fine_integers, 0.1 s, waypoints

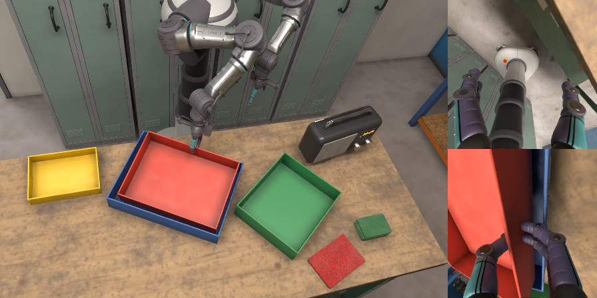R 222 -360 933, 7 -29 -96, -21 93 -30, 0, tips 0 -7 96, 8 4 96, -8 4 96. L 274 -32 916, 0 0 -100, 0 -100 0, 83, tips 0 50 96, 8 -49 97, -8 -49 97. Camera 542 -943 1926, -20 53 -82, 85 51 12
22224,-36018,93317,-3405,30499,-4598,0,0,-707,9608,760,400,9562,-760,399,9572,27387,-3168,91600,-31410,7,10,8320,0,5004,9598,760,-4933,9671,-760,-4933,9671

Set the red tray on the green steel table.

22227,-35845,94722,-3372,30217,-5823,0,0,2131,7199,760,-1697,8184,-760,-1705,8195,27389,-3103,91662,-31415,7,2,8320,0,5004,9598,760,-4933,9671,-760,-4933,9671
